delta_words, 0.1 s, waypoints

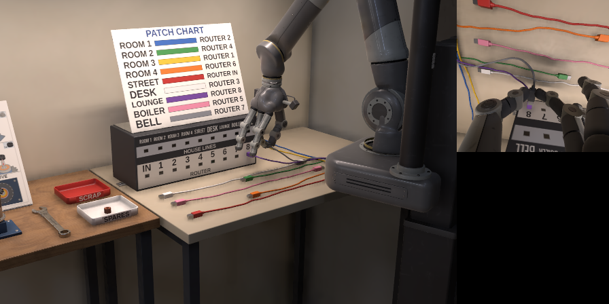R 123 495 1727, -3 100 8, -74 3 -68, 8, tips 0 -18 175, 30 95 176, 0 13 177, -30 95 176. Base. Camera 604, 0 29 96, 100 0 0

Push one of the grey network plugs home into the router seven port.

R left 36 down 33 near 8 tipnear 1 ccw 2 tipleft 1 close 8t500524488i500501500m500464479r500501500 B501500500
